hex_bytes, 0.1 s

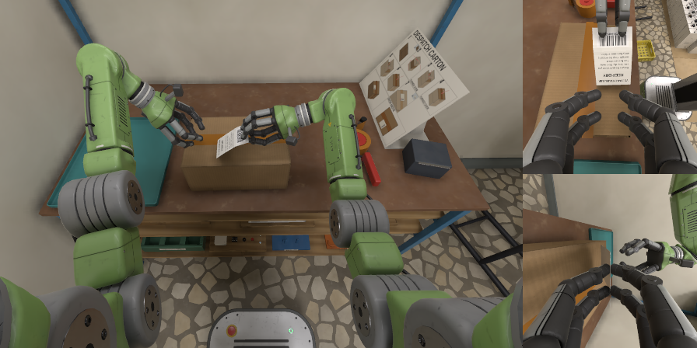R -42 495 485, -94 34 -7, -34 -94 -2, 0, tips 18 -5 146, 18 7 146, -18 6 147, -18 -6 146. L -188 496 481, 57 82 2, 3 0 -100, 25, tips 18 21 147, 18 -20 146, -18 -20 147, -18 20 147. Base. Head 0 55. Camera 726, 0 82 57, 100 0 0

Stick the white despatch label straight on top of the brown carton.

8007D380580E801803FFF800800800800800800800800800800800800832803847800800800CDE800800800800800800800800800800800800800800800800800
